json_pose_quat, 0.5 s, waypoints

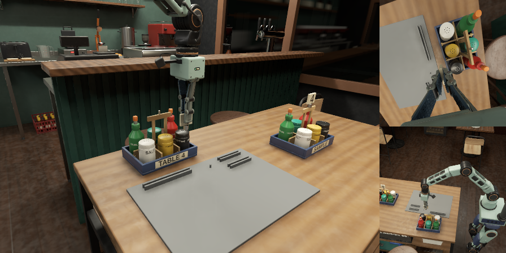R 600 90 172, 0 0 -100, 1 100 0, 7. Base. Camera 181 -465 416, 57 73 -37, 79 -61 2
{"arm": {"position": [0.600, 0.090, 0.172], "rotation": [0.001, 0.006, 1.000, 0.000], "gripper": 0.007}, "base": [0.000, 0.000, 0.000]}

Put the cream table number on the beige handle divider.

{"arm": {"position": [0.561, 0.159, 0.233], "rotation": [-0.002, -0.007, 1.000, 0.001], "gripper": 0.000}, "base": [-0.001, 0.000, 0.000]}
